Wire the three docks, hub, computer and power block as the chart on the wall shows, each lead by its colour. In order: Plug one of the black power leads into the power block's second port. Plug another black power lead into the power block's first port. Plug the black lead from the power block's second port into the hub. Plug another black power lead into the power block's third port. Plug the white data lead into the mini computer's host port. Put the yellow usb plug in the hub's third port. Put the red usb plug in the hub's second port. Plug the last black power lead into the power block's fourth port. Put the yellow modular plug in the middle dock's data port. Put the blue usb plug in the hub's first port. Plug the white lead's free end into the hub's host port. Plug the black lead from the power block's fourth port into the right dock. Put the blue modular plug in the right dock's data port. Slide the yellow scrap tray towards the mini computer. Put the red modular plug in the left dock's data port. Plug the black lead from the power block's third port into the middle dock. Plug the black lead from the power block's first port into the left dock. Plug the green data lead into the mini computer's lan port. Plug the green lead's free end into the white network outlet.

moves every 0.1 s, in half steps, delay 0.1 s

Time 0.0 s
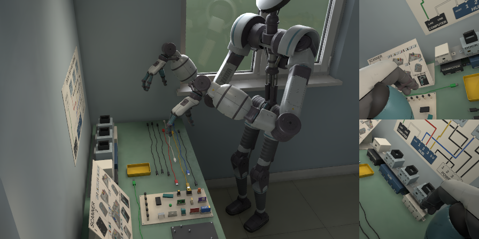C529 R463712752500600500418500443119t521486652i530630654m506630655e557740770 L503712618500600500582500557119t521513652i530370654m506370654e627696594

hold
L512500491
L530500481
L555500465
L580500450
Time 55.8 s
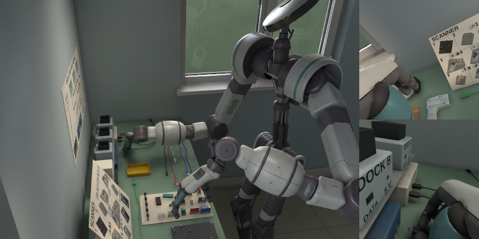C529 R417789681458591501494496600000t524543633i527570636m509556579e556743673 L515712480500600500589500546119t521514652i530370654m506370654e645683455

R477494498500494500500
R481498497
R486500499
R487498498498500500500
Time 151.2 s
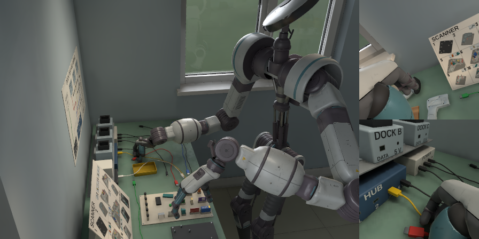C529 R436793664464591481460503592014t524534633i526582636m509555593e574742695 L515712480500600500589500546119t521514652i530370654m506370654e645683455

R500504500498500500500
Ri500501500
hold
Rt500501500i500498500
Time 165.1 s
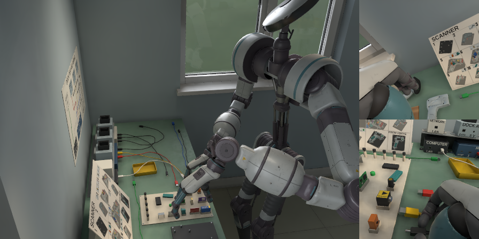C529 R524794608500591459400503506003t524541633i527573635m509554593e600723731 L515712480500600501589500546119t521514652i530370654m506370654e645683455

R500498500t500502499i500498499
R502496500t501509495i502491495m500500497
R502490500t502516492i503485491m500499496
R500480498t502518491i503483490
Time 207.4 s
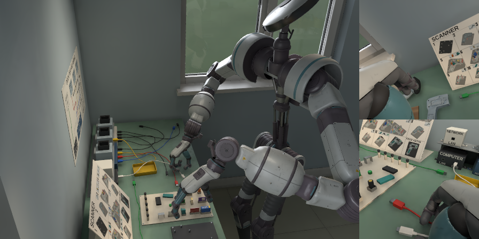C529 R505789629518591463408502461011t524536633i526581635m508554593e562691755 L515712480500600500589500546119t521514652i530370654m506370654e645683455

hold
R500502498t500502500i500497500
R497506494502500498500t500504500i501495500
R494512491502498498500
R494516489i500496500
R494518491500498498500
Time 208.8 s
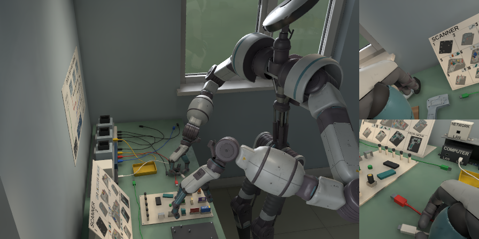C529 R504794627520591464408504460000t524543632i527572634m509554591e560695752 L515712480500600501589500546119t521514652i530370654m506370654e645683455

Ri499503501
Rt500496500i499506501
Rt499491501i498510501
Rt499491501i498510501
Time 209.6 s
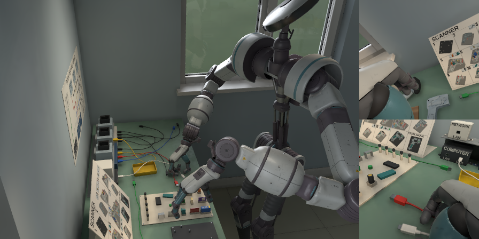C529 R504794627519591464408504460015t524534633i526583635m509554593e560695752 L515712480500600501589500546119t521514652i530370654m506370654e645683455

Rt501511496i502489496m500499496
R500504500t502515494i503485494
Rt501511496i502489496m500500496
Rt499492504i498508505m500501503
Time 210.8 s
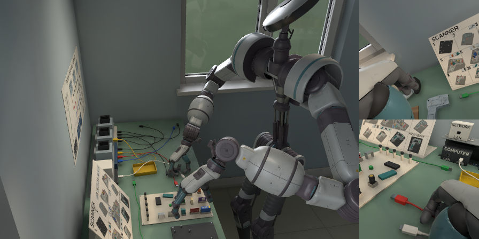C529 R505794626519591464408504460013t524536634i525584636m509555593e561695752 L515712480500600500589500546119t521514652i530370654m506370654e645683455

R508506488i499502502
R506506491i499501502
R503506495i499500502
Ri500499502
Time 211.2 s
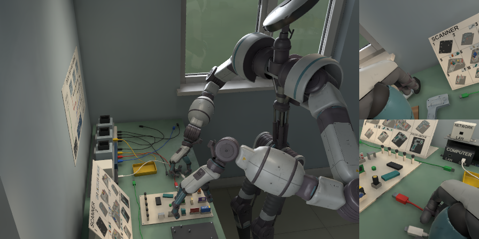C529 R506794624519591464408504460014t524536634i525584636m509555593e561697751 L515712480500600501589500546119t521514652i530370654m506370654e645683455

hold
Ri500499502
Rt500502500i500496500
R502504500t500503500i501494500
Ri501494499
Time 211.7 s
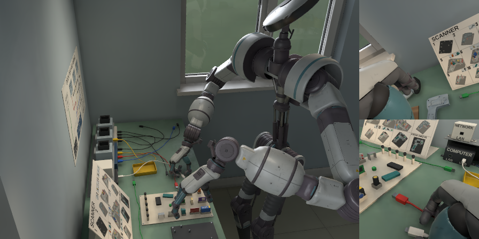C529 R505794623519591464408503460012t524536634i526582636m509555593e561697751 L515712480500600501589500546119t521513652i530370654m506370654e645683455

Rt500502500i501494500
Rt500502500i501495500
R500502500i501495500
Rt500503500i501495500
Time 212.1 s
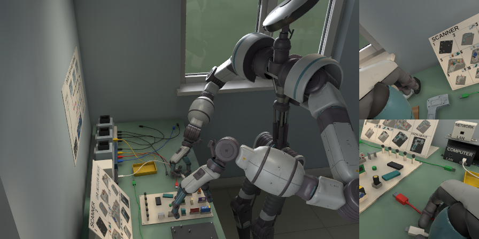C529 R506794623519591464408504460005t524539634i527575636m509555593e561697750 L515712480500600500589500546119t521514652i530370654m506370654e645683455

Rt500504500i500495500
Rt500500499i500499499
Rt500506497i500494497m500500499
R500500500t501511495i502489494m500499496
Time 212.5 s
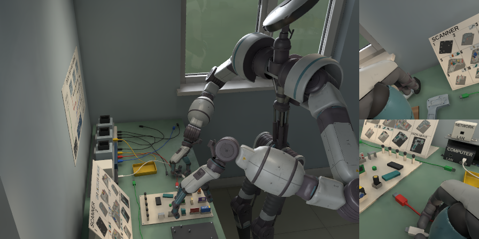C529 R506794623520591464408504460002t524541634i527571636m509555593e561697750 L515712480500600500589500546119t521514652i530370654m506370654e645683455

R500492500t501513494i502487493
R500484502t502514494i503486493m500500496
R500474500t501510496i502489495m500500496
R500468498t501507497i501493496m500500496
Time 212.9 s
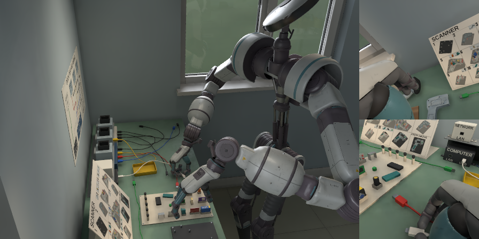C529 R506793623520591464408504460000t524542633i527571636m509554588e560696751 L515712480500600500589500546119t521514652i530370654m506370654e645683455

R500466498m500500496
R500474500m500500496
Rm500500496
R500498500
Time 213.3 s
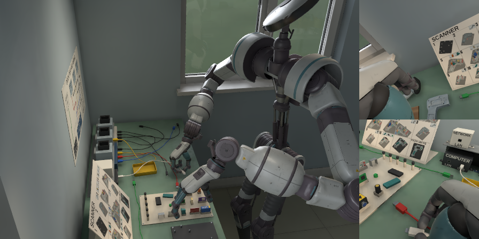C529 R506786623519591464408504460000t524542633i527571636m509554583e559693753 L515712480500600500589500546119t521514652i530370654m506370654e645683455

R500500500m500501497
hold
R498488500500504500500
R492466499500508500500
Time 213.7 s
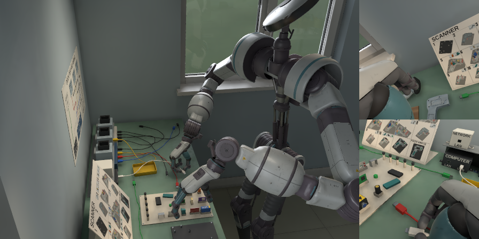C529 R505786623520591464408504460001t524542633i527571636m509555579e559693753 L515712480500600500589500546119t521514652i530370654m506370654e645683455

R480446500500518500500
R464438503502532502500e522512500
R454448506502544502500i501492496e545540488
R445464508502552502500t501509496i502491495m500501500
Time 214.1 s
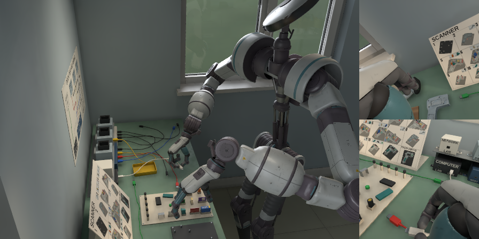C529 R501777623515591462404504472001t524542633i527571636m509555579e562693754 L515712480500600501589500546119t521513652i530370654m506370654e645683455

R441480511500558502500t501510495i502489494
R441490511502560502500t502512495i503488493
R443496510502562502500t502513494i503487492e555600421
R441496509505562503500t502514493i503485491
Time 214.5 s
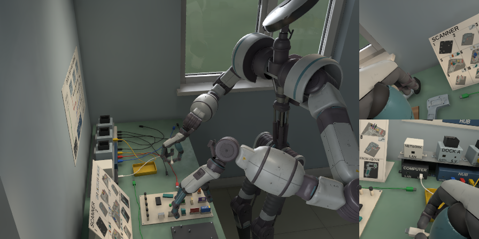C529 R489771626499591459401504510001t524542633i527571636m509556579e574708745 L515712480500600501589500546119t521514652i530370654m506370654e645683455

R441498511505560503500
R441498509504560501500
R441498509504560501500t502514493i498487492e502580388
R440498507504560501500e487572382
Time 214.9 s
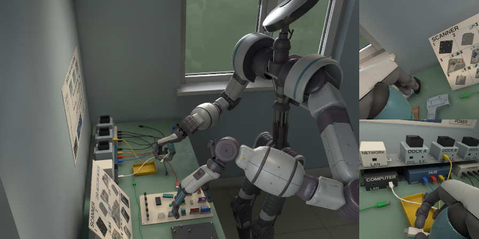C529 R477770628482592464413503550000t524542633i533569636m509556579e580726727 L515712480500600500589500546119t521513652i530370654m506370654e645683455

R440500507504560501500e478562380
R440500507504562499500e469556376
R438500507504562499500e459544375
R436504508504560499500e449536377
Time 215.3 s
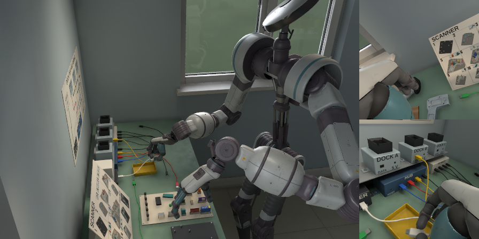C529 R464770631470592475441503581000t522542633i529570636m509556579e577739704 L515712480500600500589500546119t521514652i530370654m506370654e645683455

R426504507504558501500e438524381
R421512511504558499500e426514384
R407522515504552499500t505514493e418500395
R396538519504544499500e413490412
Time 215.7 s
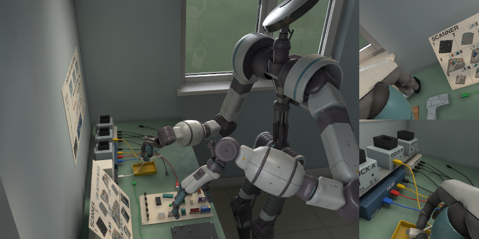C529 R450771634463592490479502598000t522542633i529570636m509556579e566744680 L515712480500600500589500546119t521514652i530370654m506370654e645683455

R400552522504530499500
R420560521502518500500
R444556516500510500500
R465546510
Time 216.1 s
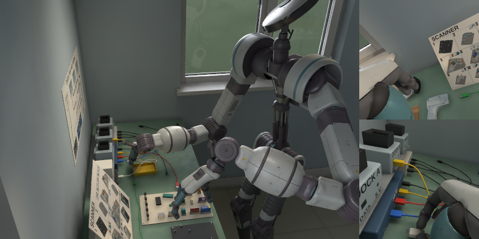C529 R431781639463593500502501600000t522542633i529570636m509556579e551742666 L514712480500600500589500546119t521513652i530370654m506370654e645683455

R481532506t506514493
hold
R498504500
Rt505511495i501489494m500500499
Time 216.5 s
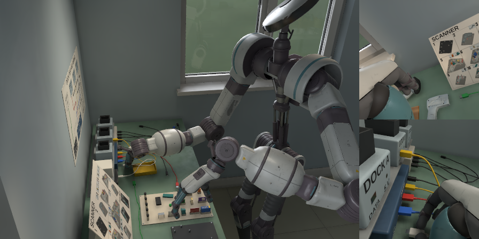C529 R426788640463593501504501600001t523542633i529570636m509556579e548741664 L515712480500600500589500546119t521514652i530370654m506370654e645683455

Rt504507497i500493496
Rt503507497
hold
Ri500494496
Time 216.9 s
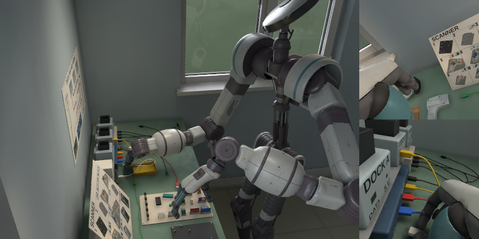C529 R426788640462593501504501600001t526542634i528570636m509556578e548741664 L515712480500600500589500546119t521514652i530370654m506370654e645683455

R500500502
R515500503
R534500506
R559500510e548514530
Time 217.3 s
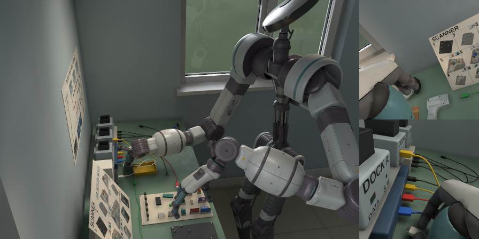C529 R426788640462593501504501600001t526542634i527570636m509556578e548741664 L515712480500600501589500546119t521513652i530370654m506370654e645683455

R578498514e562516539
R593498518t500508496e577518543
R599496518t500509496i501492496e583516540
R590492516t500511495i502490495
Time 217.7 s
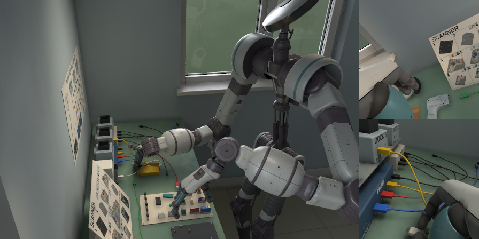C529 R441788643462593500503501600001t526542634i527570636m509556578e561745671 L515712480500600501589500546119t521514652i530370654m506370654e645683455

R574488513t501512494i502489494
R557490510t501514493i503488493
R540490507t501515492i503486492
R523494504
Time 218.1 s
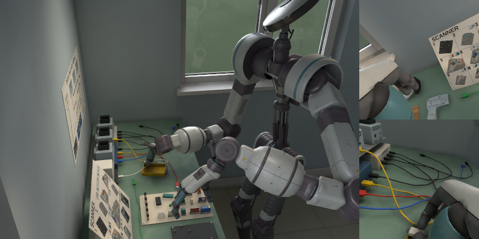C529 R457785646462592500503501600001t526542634i527570636m509556578e574747677 L515712480500600501589500546119t521514652i530370654m506370654e645683455

R509498502t501515493
Rt502511495i501489494
Rt501507497i500492496
R500498498
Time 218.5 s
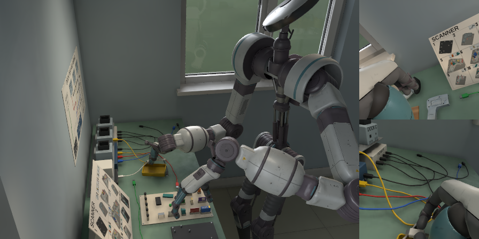C529 R460785646462593501504501600000t525542633i528570636m509556578e577747678 L515712480500600501589500546119t521514652i530370654m506370654e645683455

R506488489500498500500
R513474473500496502500e498500500
R525468449503490504500e504502497
R535474426503484504500t502508496e512504490
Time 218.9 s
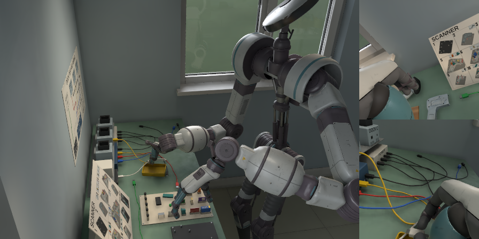C529 R461782644462592500502501600001t525542634i527570636m509556578e577747678 L515712480500600500589500546119t521513652i530370654m506370654e645683455

R544496409501480504500t502510495i502490495e521506484
R545518404501478506500e525504483
R537544422501482504500e526504487
R523556447501486504500t501512495i502489494e521504490
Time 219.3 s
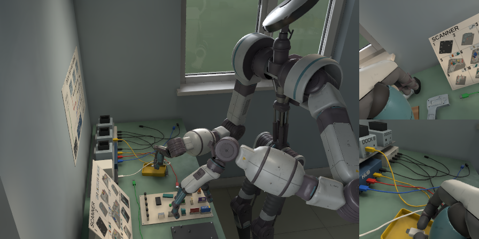C529 R469781627459591497490499599001t525542634i527570637m509556578e581748675 L515712480500600500589500546119t521513652i530370654m506370654e645683455

R511558474t501513494i502487493e515502495
R506548489498496500500t501515493i502486492e512502500
R503534495t501517491i503486492e506500501
Ri502487495
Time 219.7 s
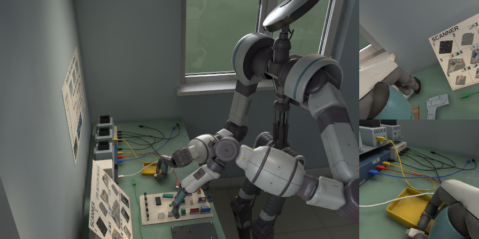C529 R472789619457590495483498599001t525540635i528568633m509556578e583748673 L515711480500600500589500546119t521514652i530370654m506370654e645682455

Ri501493500
Rt501515492i501495501m500500501
Ri501494500
hold
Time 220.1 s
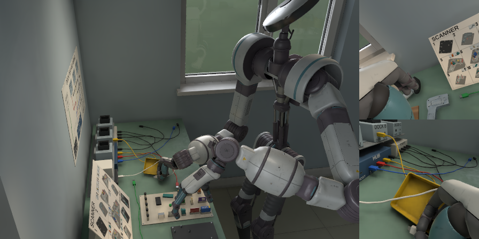C529 R473791619458591495483498598000t525545633i530561629m509556578e584748673 L515712480500600501589500546119t521514652i530370654m506370654e645683455

Rt501515492i499494499
Rt502515492i499494499
R498500500500500500500 L498498500
Ri499493498
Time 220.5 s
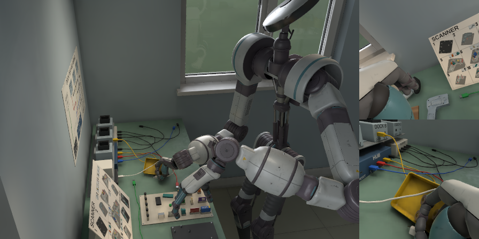C529 R473791619458591494483498598000t524545634i531560630m509556578e584748673 L515712480500600501589500546119t521514652i530370654m506370654e645683455

Rt502517491
Rt502516491
R500504502t502514492i501493496
Rt502512493i501495497m500500501
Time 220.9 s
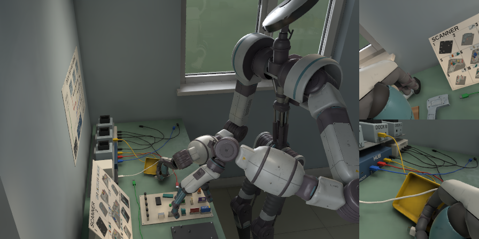C529 R473791619458591495482498598000t524547634i529561633m509556578e583748673 L515712480500600500589500546119t521514652i530370654m506370654e645683455

R500500500500500500500t502513492i502494496
Rt503514491i502493495
Rt502513492i500494496
Rt502511493i498496498m500500499
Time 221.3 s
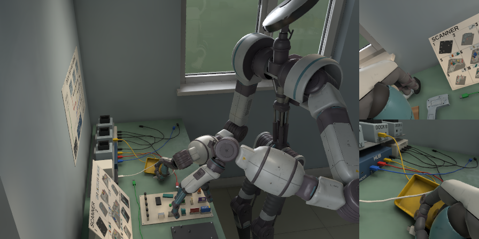C529 R473791619458591495482498598000t524548633i533561631m509556579e583748673 L515712480500600500589500546119t521513652i530370654m506370654e645683455

Ri498497499
Rt502510493i498498499
Rt501505495i498501500m500499502
Rt500493499i497512503m500499508
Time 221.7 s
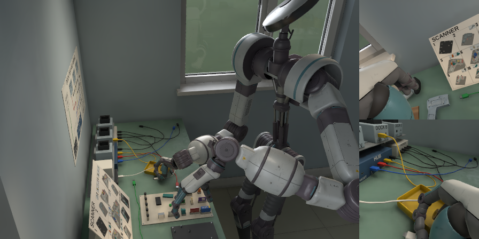C529 R473791619458591495482498598000t524549632i533561631m509556578e583748673 L515712480500600500589500546119t521514652i530370654m506370654e645683455

Rt499483502i496521505m500499509
Rt499482504i496523505m500500508
Rt500489501i496518503m500500507
Rt500497500i496511503m500500505
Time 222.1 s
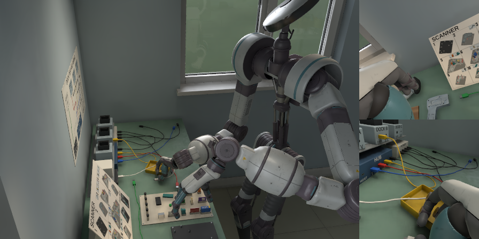C529 R473790618458590495482497598010t523535633i530577634m509554588e583748673 L515712480500600501589500546119t521514652i530370654m506370654e645683455

Rt501501499i496506502
Rt500502500i496502502
R503512504i496500502
R509514506496502499500t501502500i497499502
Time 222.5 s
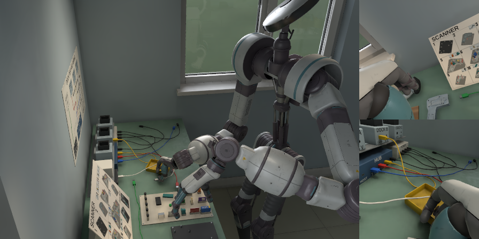C529 R472790619458590496482496598017t523533633i526585635m509554592e583748673 L515712480500600501589500546119t521514652i530370654m506370654e645683455

R515508505i498498502
R518500501i498498501
R518494499i497498501
R516488497
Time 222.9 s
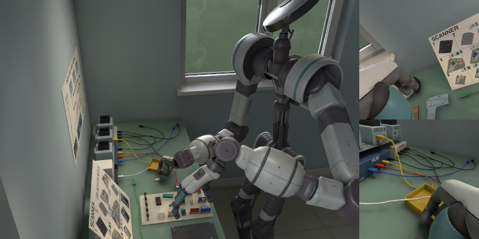C529 R475789619458591496483497598014t524535633i525583636m509554592e585748674 L515712480500600501589499546119t521514652i530370654m506370654e645683455

R512486498t500501500i498497500
R508488499i500499498
R506496501
R502498500i500500499
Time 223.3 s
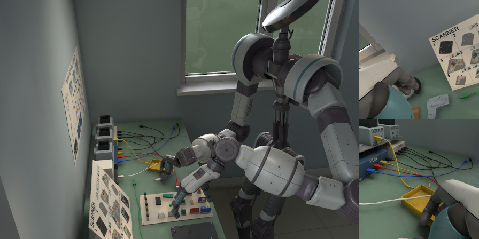C529 R477787619458590494483498599012t524535633i526581636m509554592e587748674 L515712480500600500589500546119t521514652i530370654m506370654e645683455

hold
R500500500
hold
R500506498498500498500
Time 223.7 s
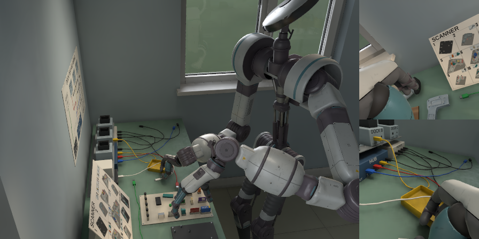C529 R478787619458591494483498599011t524536633i526581635m509554593e587748674 L515712480500600500589500546119t521514652i530370654m506370654e645683455

R495512493496498499500
R490520490493498497500
R485524486493498497500e489500496
R484526489493498497500
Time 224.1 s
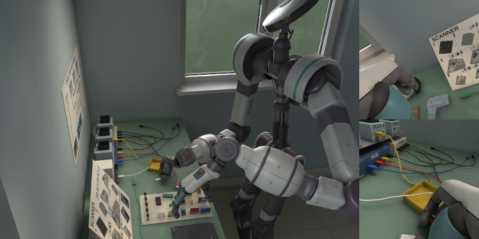C529 R476789617459591491482502598011t524536633i526580635m509554593e587749673 L515712480500600500589500546119t521514652i530370654m506370654e645683455

R485524495
R491528498
R496532499
Ri500501500m500501502
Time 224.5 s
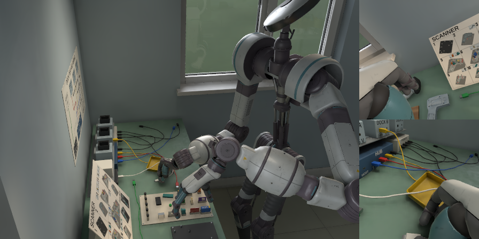C529 R474791615460591491482502598010t524536633i526580635m508553591e584748671 L515712480500600501589500546119t521514652i530370654m506370654e645683455

hold
R494506503
hold
Rt500499501
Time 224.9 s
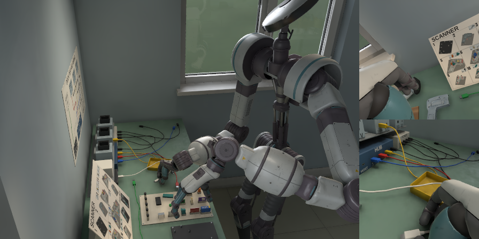C529 R474794616460591489482503598010t524536633i526579634m509554593e585749672 L515712480500600500589500546119t521513652i530370654m506370654e645683455

Rm500500499
Ri499502502
hold
R500504498i499502502
R495504497i499503502
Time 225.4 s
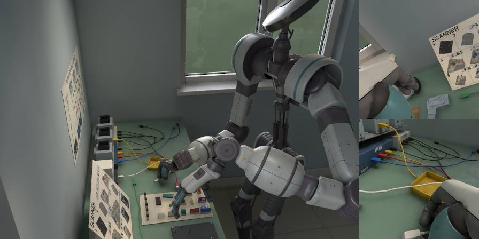C529 R474794616460591489481504598011t524536633i526580635m509555593e585749672 L515712480500600500589500546119t521514652i530370654m506370654e645683455

R493504493
R493506493
R493506493
hold
